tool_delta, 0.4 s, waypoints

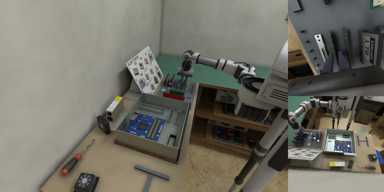R 312 593 1054, 0 100 1, -94 0 35, 16. Base. Camera 623, 0 56 83, 100 0 0

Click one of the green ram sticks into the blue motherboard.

R500500500500500500484 B500500500
